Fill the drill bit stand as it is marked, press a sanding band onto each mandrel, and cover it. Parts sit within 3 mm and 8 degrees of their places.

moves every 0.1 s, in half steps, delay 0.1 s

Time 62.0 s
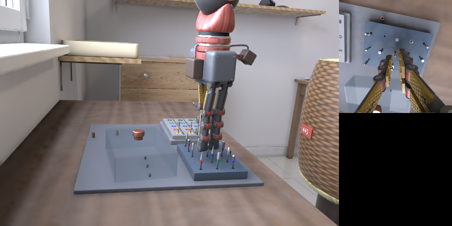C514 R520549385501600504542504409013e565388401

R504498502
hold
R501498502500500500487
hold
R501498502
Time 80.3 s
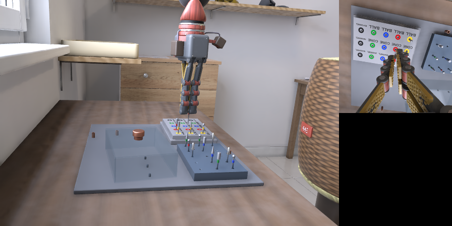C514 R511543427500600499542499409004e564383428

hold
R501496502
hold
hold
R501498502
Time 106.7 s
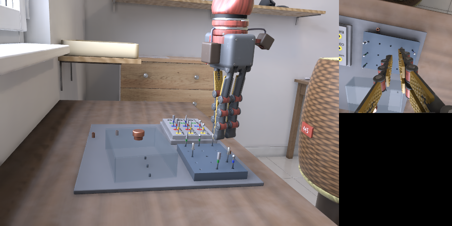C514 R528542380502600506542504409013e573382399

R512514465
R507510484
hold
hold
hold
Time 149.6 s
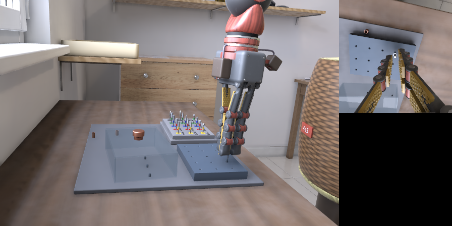C514 R530549381495600494542497409013e573384402

hold
hold
hold
hold
hold
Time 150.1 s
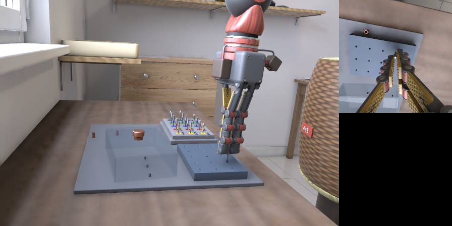C514 R530549381495600494542497409004e572385402

R504482502
R502464503
R502440511
R500428523
R490442554
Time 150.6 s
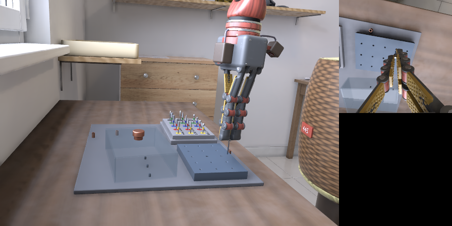C514 R530541382494600494542497409004e577380404

R482466587502500496500
R477486607
R476496609505500497500
R479500610
R479498610506500499500
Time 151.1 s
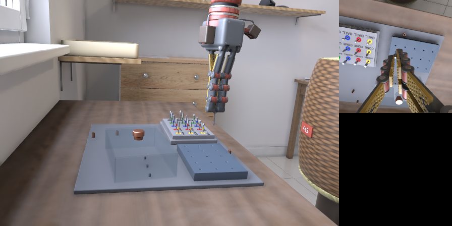C514 R524534406497600495542497410004e579375417

R479498610
R479498610505500497500
R479498610505500497500
R478502608506502499500
R482516599506500499500
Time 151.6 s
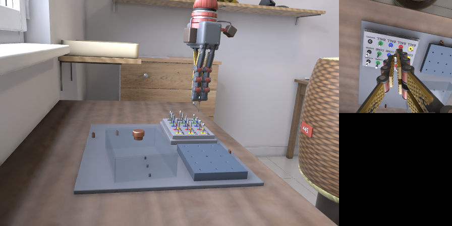C514 R518534435499600497542498409004e575376432

R484528584
R491538552
R498540520
R502526503
hold
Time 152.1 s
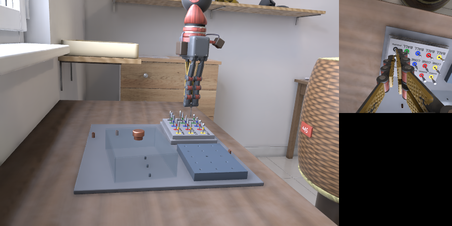C514 R515543450500600499542499409004e568383441

hold
hold
R501504502501502502500
R501508502500502504500
R502510499500500504500
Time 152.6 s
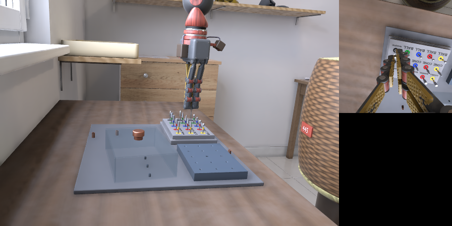C514 R515544450499600500542501409004e567384441

R502512499
R503516501
R503522501
hold
hold
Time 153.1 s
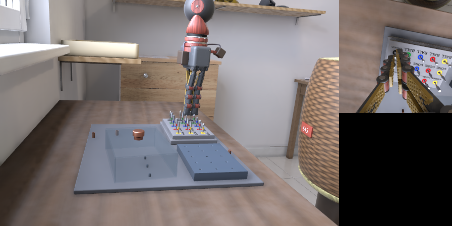C514 R515549450497600500542501409004e565387441

R503502501
hold
R503502501500500500510
R503502501500500500507
hold
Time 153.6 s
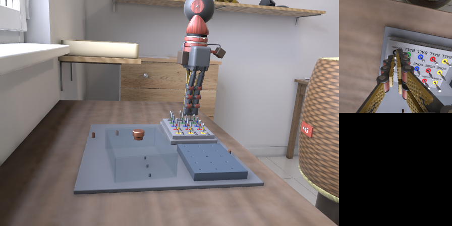C514 R515549450497600500542501409004e565387441

hold
hold
hold
hold
hold
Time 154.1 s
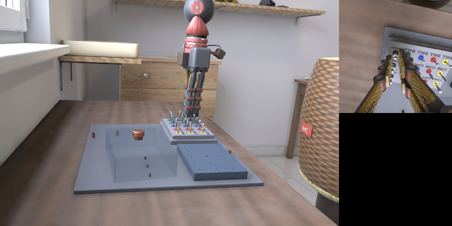C514 R515549450497600500542501409013e565387441

hold
R500480500
R504464495
R516460472500498500500
R531470442499496498518
R536482420501494497500
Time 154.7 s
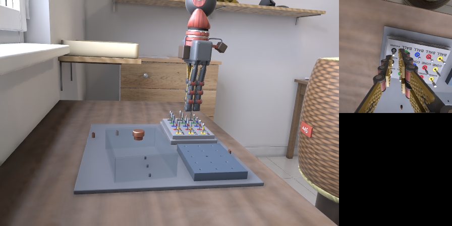C514 R516544448497600500542501409013e569383439

R542492410501494497500
R544498406499494498500
R544498406497494499500
R543496407497494499500
R544498409499492498500
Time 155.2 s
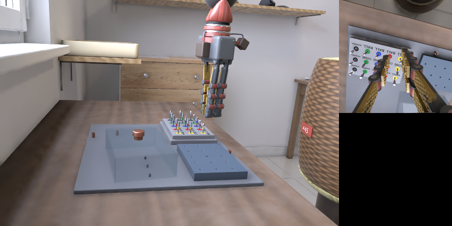C514 R527542424498600501547502412030e574379425

R542502414498492497500
R537510422496492498500
R527522440
R522536459
R513542478
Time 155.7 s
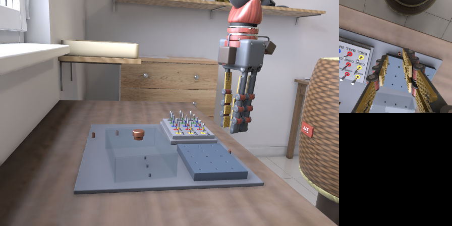C514 R537545402499600501553501415031e577379412

R507538491
R503520498
R503504501
hold
hold
